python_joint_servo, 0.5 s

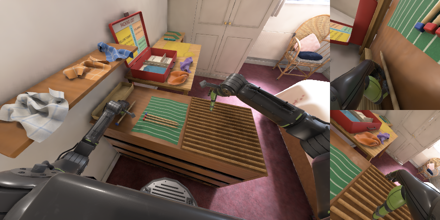R joints 72 37 -74 96 45 -76 58, 580 -146 868, 0 0 -100, 100 0 0, 96, tips 15 -12 123, 21 106 124, 4 106 125, -13 107 122, -28 104 102. L joints 14 33 -10 89 11 -61 1, 530 413 691, 4 38 -92, -100 7 -1, 0, tips 18 -38 106, 19 -56 108, 7 -43 74, -10 -40 66, -22 -39 59. Torso joints 352. Base. Head 12 50. Camera 98 17 1316, 63 13 -77, 21 -98 0
right.servo_j([1.262, 0.638, -1.284, 1.667, 0.792, -1.331, 1.013])
right.gripper.move(0.096)
right.move_thumb(0.015, -0.012, 0.123)
right.move_index(0.021, 0.106, 0.124)
right.move_middle(0.004, 0.106, 0.125)
right.move_ring(-0.013, 0.107, 0.122)
right.move_little(-0.028, 0.104, 0.102)
left.servo_j([0.253, 0.573, -0.181, 1.547, 0.188, -1.062, 0.021])
left.gripper.move(0.000)
left.move_thumb(0.018, -0.038, 0.106)
left.move_index(0.019, -0.056, 0.108)
left.move_middle(0.007, -0.043, 0.074)
left.move_ring(-0.010, -0.040, 0.066)
left.move_little(-0.022, -0.039, 0.059)
torso.move(0.352)
base.move(0.000, 0.000, 0.000)
head.move(0.208, 0.872)

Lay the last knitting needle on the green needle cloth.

left.servo_j([0.255, 0.570, -0.182, 1.559, 0.197, -1.077, 0.021])
left.move_thumb(0.018, -0.037, 0.106)
left.move_ring(-0.011, -0.040, 0.067)
left.move_little(-0.021, -0.039, 0.059)
base.move(0.000, 0.000, 0.001)
head.move(0.206, 0.872)
